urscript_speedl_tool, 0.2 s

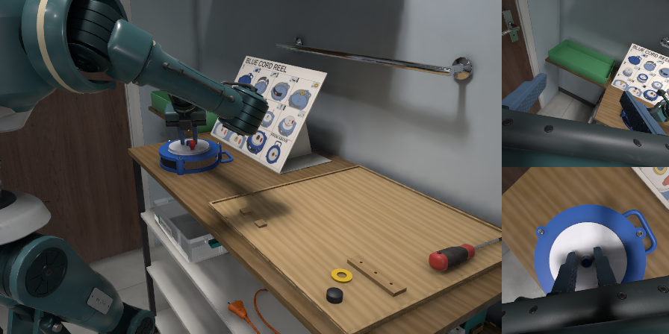R -181 390 1173, -2 90 43, 100 -1 7, 25. L -594 40 1244, 58 37 73, 78 1 -63, 110. Base. Camera 459, 0 38 93, 100 0 0

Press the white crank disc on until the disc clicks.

speedl(in_tool([0.008, 0.000, -0.018, 0.00, 0.00, 0.00]), a=5) # right
rq_move(196) # right
speedl(in_tool([0.000, 0.000, 0.000, 0.00, 0.00, 0.00]), a=5) # left
rq_move(0) # left
set_base([0.000, 0.000, 0.00])
